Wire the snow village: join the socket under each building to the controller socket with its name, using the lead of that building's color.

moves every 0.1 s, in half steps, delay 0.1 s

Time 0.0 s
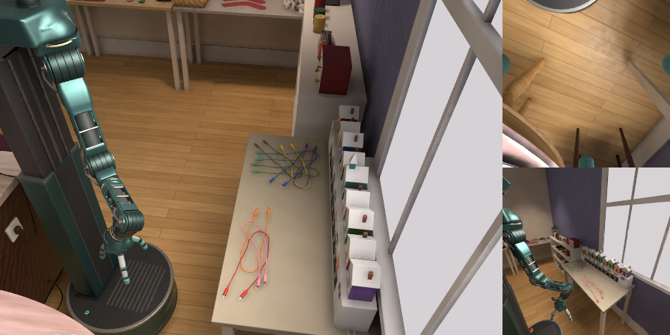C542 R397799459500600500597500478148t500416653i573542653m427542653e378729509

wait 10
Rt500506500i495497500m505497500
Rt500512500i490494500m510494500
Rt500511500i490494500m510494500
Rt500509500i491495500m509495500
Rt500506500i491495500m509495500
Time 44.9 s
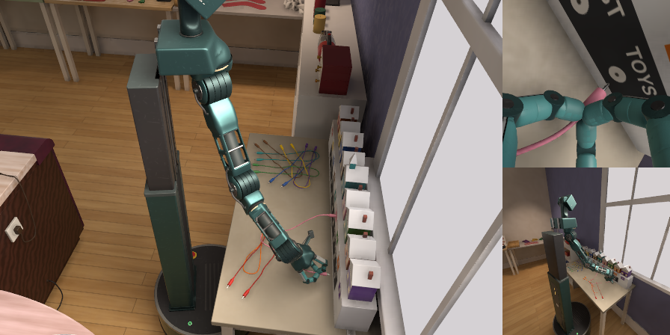C542 R571812456566574492526467409001t500489637i504503634m490506637e501738495

hold
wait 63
R510498502500502502500
R520496502
R520498500500502502500
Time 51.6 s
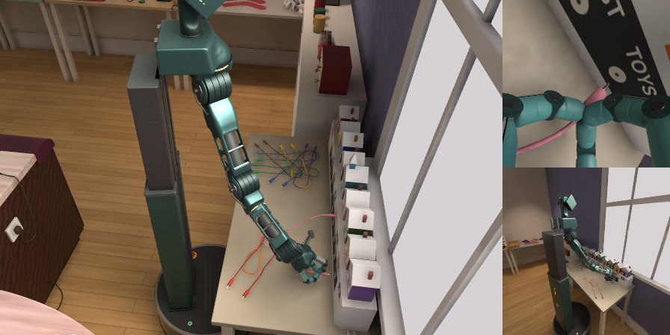C542 R571811456566575491526467409001t500489637i504503634m490506637e502738495

R515502497
R509502496
R507502495
R507502497
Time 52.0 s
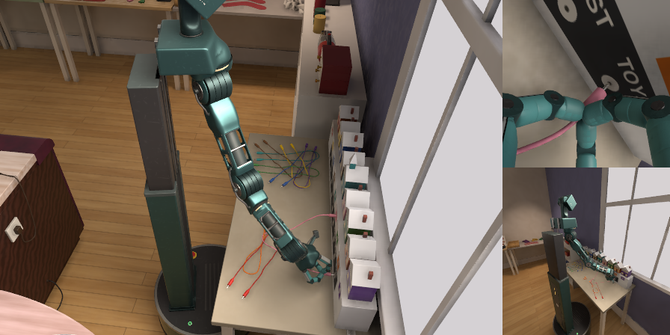C542 R574812456565575491525467409001t500489637i504503634m490506637e504736493

R508500500
R508498500
R510498500t500509494i493496495m512493491
Rt500510493i492495494m513493490
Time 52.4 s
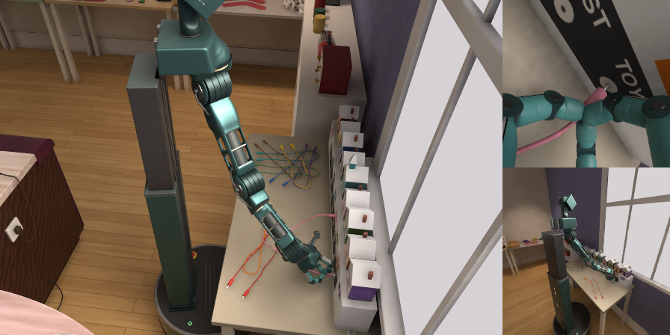C542 R575812456565575491525467409001t500489637i504503634m490506637e505735492

R508498500t500511492i490495492m514492488
hold
hold
hold
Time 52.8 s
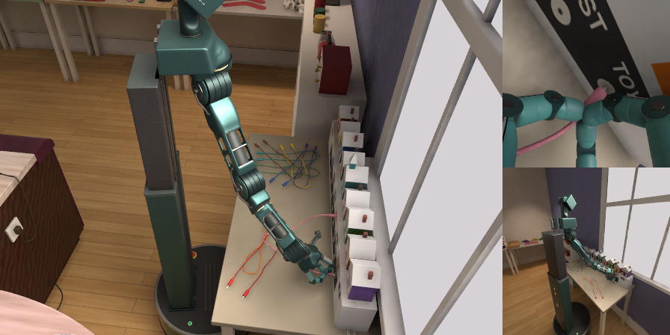C542 R576812456565575491525467409001t500490637i504502634m490505637e506734492

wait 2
Rt500510493i492495494m512493490
Rt500509494i493496495m511494491
Rt500510493i492495494m512493490
Rt500511492i491495493m514492489
Ri490494492m514492488
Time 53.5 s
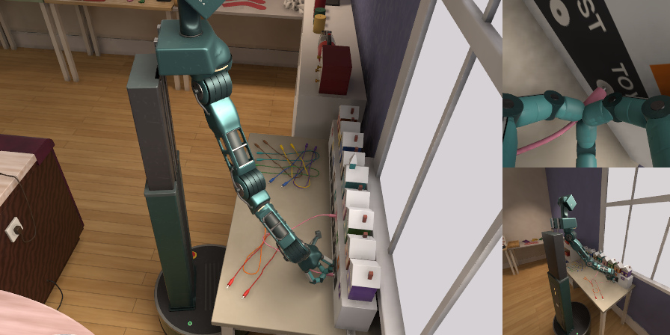C542 R576811456565575491525467409001t500490637i504503634m491505637e506734492

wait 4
R504500499500500492500t500513490i488493490m516491486
R509500498499498484500t500515488i486492487m519489483
R513498496498498477500m519489482
R515498497496498479500
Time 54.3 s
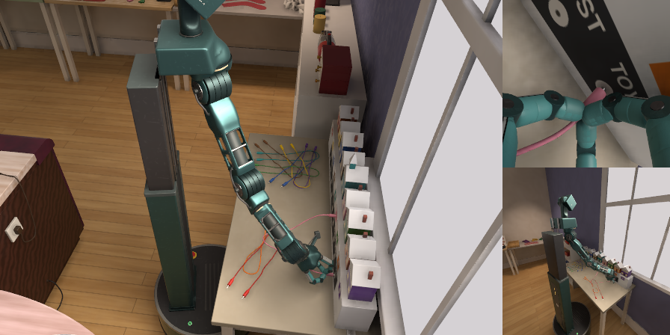C542 R577812456570571491524465409001t500490637i504502634m490506637e505734491

R521496496497498485500i486492487
R529494496
R534490493
R534490493
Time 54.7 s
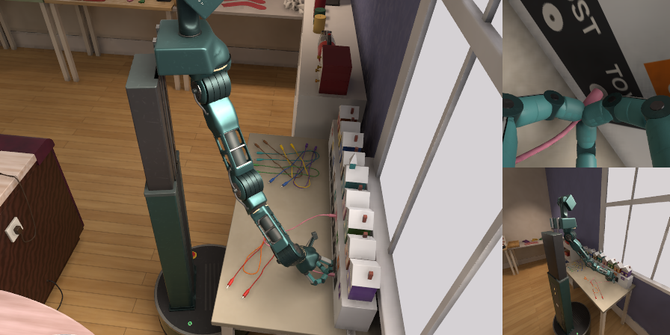C542 R578811455575565491522463410001t500489637i504502633m490506637e505734490

R536490493
R534490493
R517494495
R502498500
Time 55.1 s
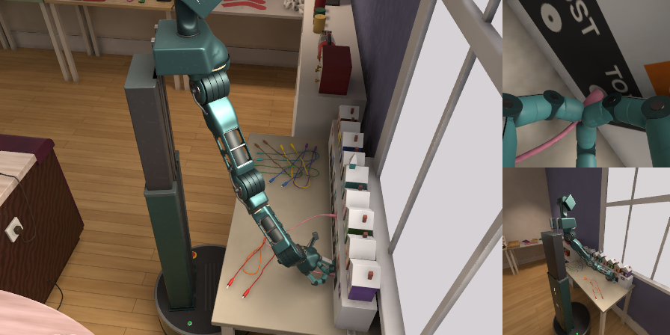C542 R578812455575566491522463410001t500489637i504502633m490506637e506733489

R500500502
R500500500
R500498500
hold
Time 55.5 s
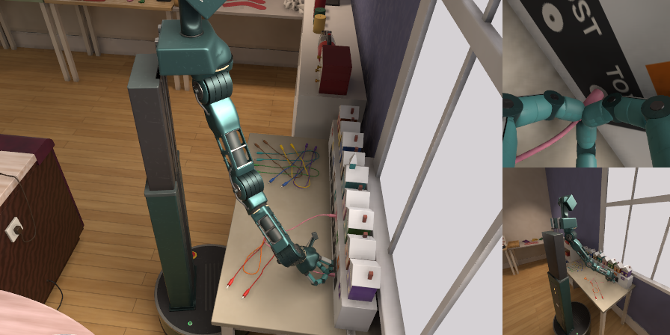C542 R578812455576565491522462410001t500489637i504502633m490506637e504735491

hold
hold
Rt500510491i492495492m514492487
R498500502t500500497i503502499m503498495
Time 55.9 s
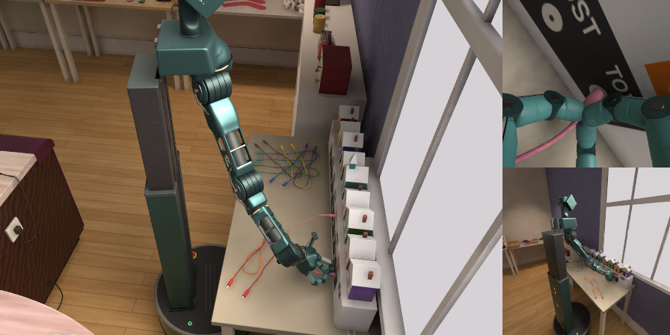C542 R578811455576564491522462410001t500489637i504502633m490506637e504735491

R496498501t500493500i511507503m494503499
R494494501t500491500i512507503m493504499
R491488502t500492501m492505501
R487478502t500497500m496502501
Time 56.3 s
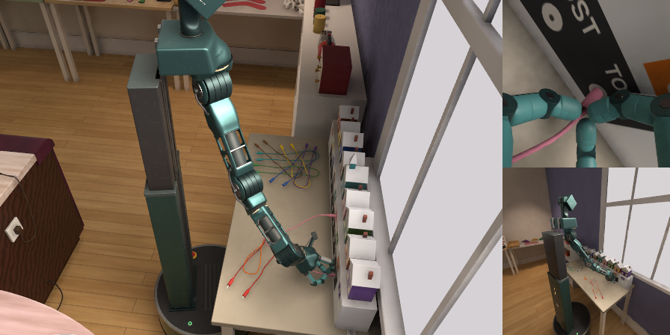C542 R578811455576564491522462410013t500484636i512507635m487507636e503735492

R484470501
R487478502
Rm501500500
hold
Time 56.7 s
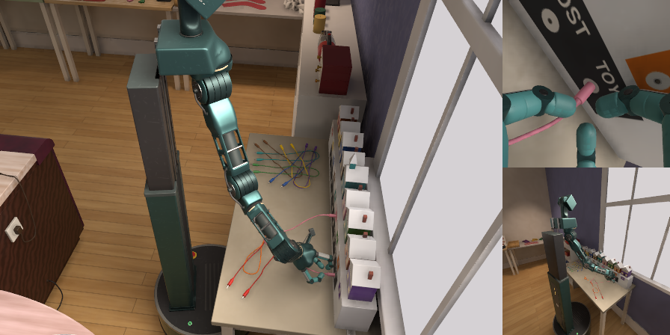C542 R575806456576564491521462410022t500481636i516509636m483510636e499739496

hold
hold
R500498500
R500490500e500490502
R500474500e500474502
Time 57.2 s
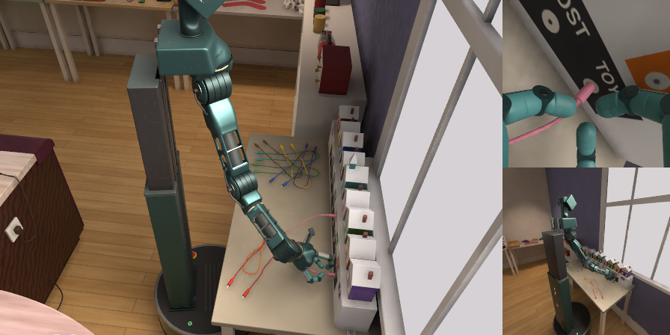C542 R575806456576564491522462410021t500481636i516509636m484509636e499738496

R500458500e500462502
R500448500e497460505
R500450502e497462505
R500456500e500460502
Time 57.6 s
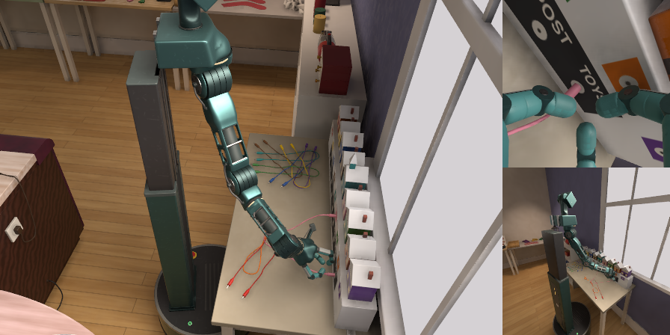C542 R575798456576564491522462410021t500481636i516509636m484509636e499733496

R500462500e500458500
R500466500e500456498
R500478500e503460496
hold
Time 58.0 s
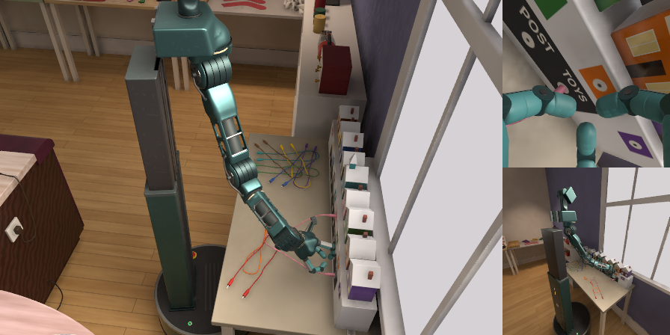C542 R575790456576564491522462410021t500481636i516509636m484509636e499724496

hold
hold
hold
R498500502498498500500
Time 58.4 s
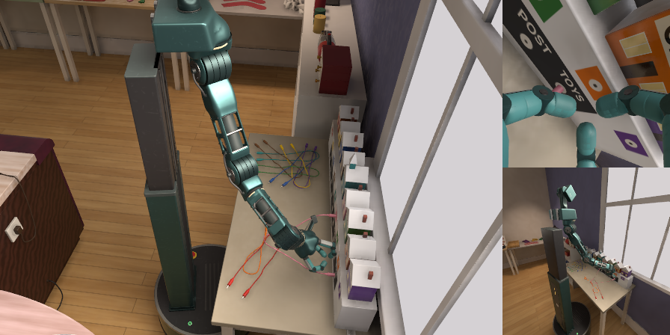C542 R575789456576564491521462410021t500481636i516509636m484509636e500721496

R492500511494482499500
R483502523488462500500
R469504541484446501500
R454508556481438504500
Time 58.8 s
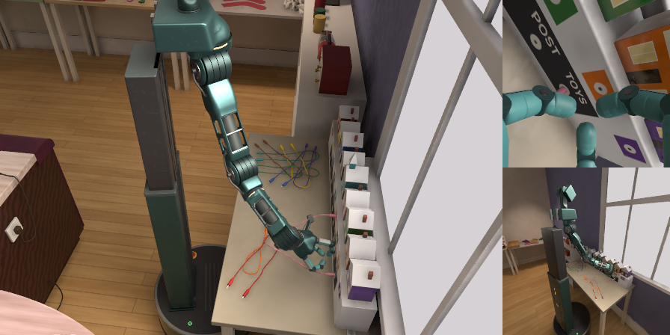C542 R573789458577564498532458415021t500481636i516509636m484509636e500721495

R441510572480434506500
R434512583482432511500
R431514590483430513500
R429518592485430513500
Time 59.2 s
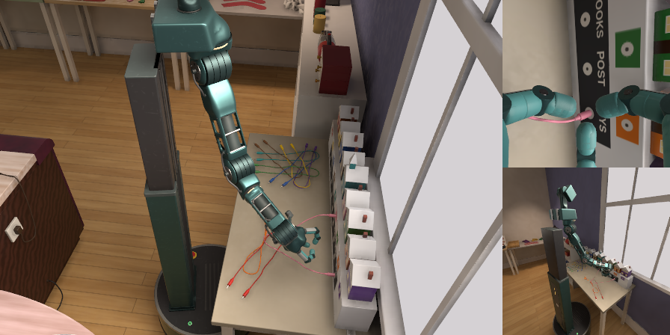C542 R562791472569568523567450445021t500481636i516509636m484509636e497725501

R426522595487432514500
R426524595487432514500
R425524597489432514500
R426528595491432515500
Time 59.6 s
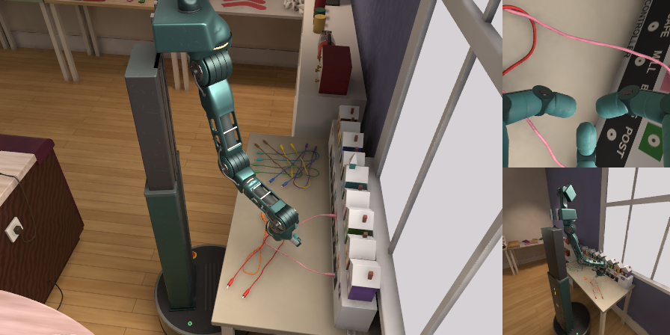C542 R546796492546577544588454488021t500481636i516509636m484509636e492729512

R430532594493432515500
R438536585495436515500
R449536573499442514500
R459536561501450515500
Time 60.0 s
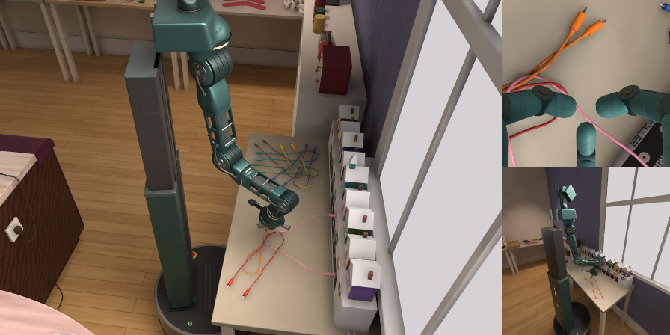C542 R531802511514583554587464533021t500481636i516509636m484509636e486732523

R473534544502460513500
R484530531500470510500
R493518517501484506500
hold
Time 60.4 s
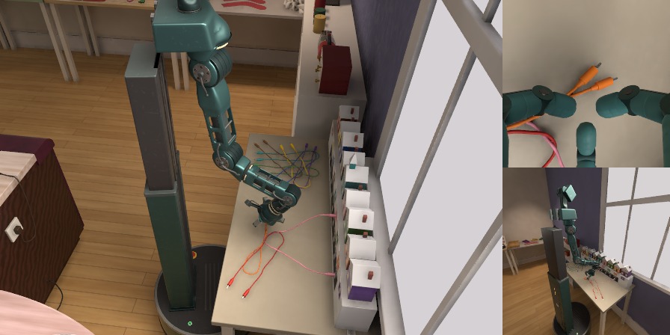C542 R523810522488583554575472559021t500481636i516509636m484509636e488732525

hold
hold
R497508514
R494520527500498500500
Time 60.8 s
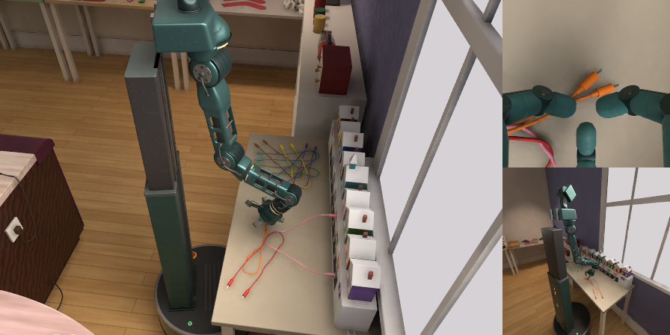C542 R523810522487583555575472560021t500481636i516509636m484509636e488732525

R491532535500496500500
R492538531
R493538523
R498534512
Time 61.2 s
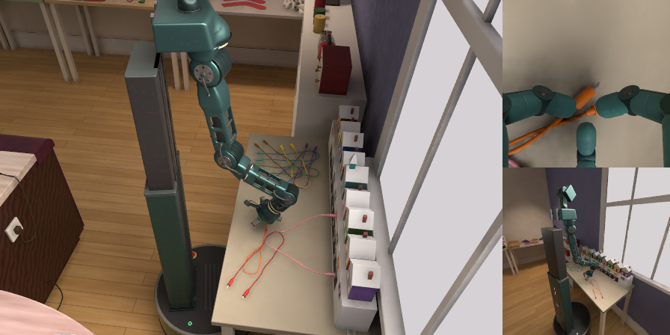C542 R521817529486583554574472561021t500481636i516509636m484509636e488732526

R499526504
R500518502
hold
R500504500
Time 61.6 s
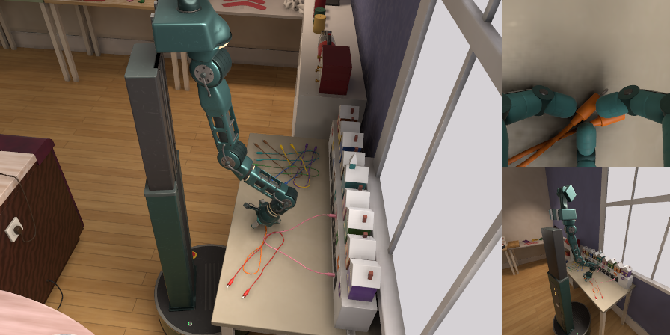C542 R521822530487583555574472561021t500481636i516509636m484509636e491731526

hold
R500500500
hold
hold
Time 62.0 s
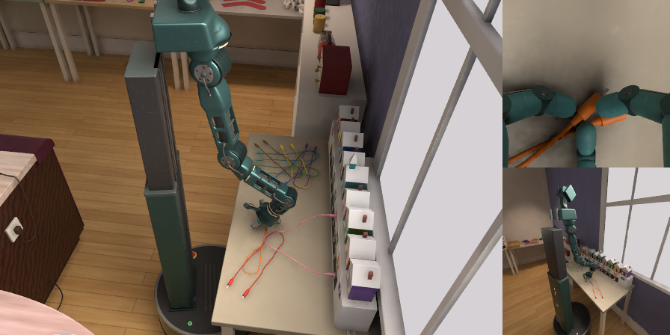C542 R521822530487583554574472561020t500481636i516509636m485509636e491731525

Rm498501502
hold
R500502500500498500500t500504500i496498500m503498501
R502504498500494500500t500505500
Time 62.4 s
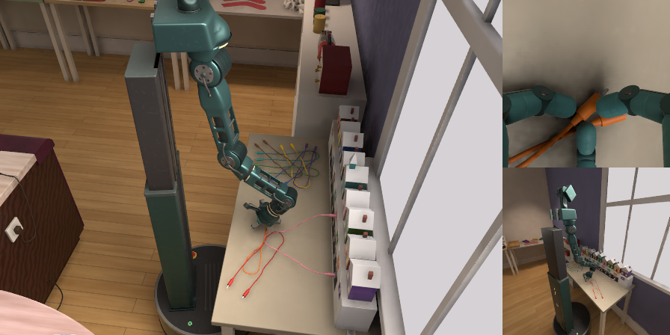C542 R521822530487583554574472561021t500481636i516509636m484509636e491731526

R502506498500494500500t500505500i496498500m504498500
R502506500t500504500i496498500m504498500
R500506502t500504500i496498500m503498501
R498504502t500499500i499500500m499501501
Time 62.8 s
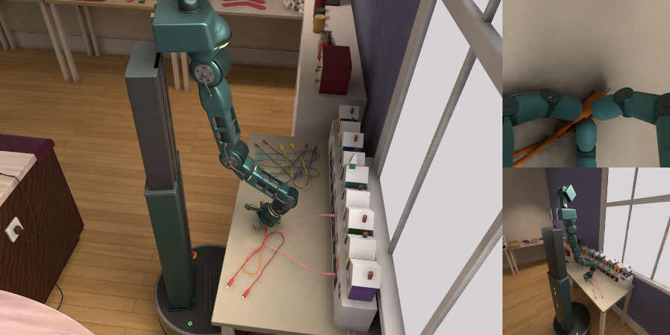C542 R522822530485583554572472563010t500487637i512507636m489506635e492731525

Rt500503498i496498498m502499499
Rt500504497i495497497m504498498
R498500502
R498494502
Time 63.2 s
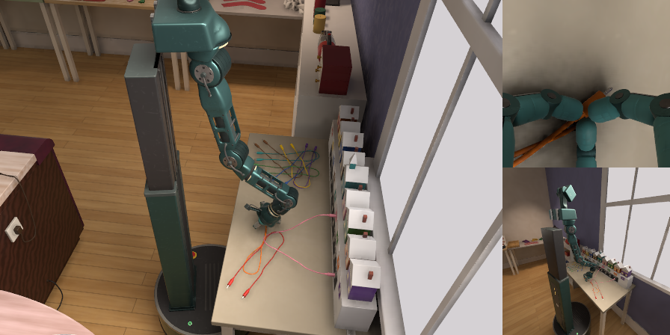C542 R522822530485583554572472563006t500487636i508505634m490506635e492731525

R498484500m504497498
R498472500t500505497i498499499m505497497
R500470500i498499499m506497496
R500480500i499499500m505497497
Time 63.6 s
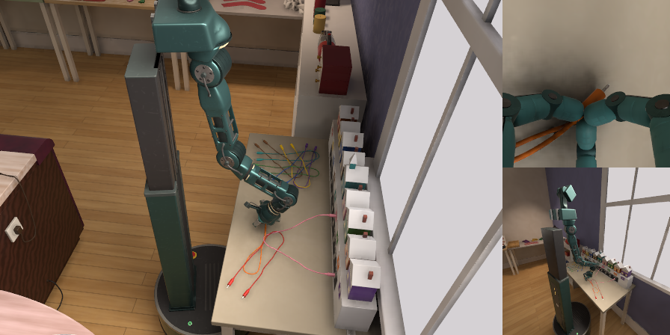C542 R522818530485583554572472563003t500489636i506503633m490506636e489732526

Ri499499500
Rt500504497m506497496
Ri498499500
hold
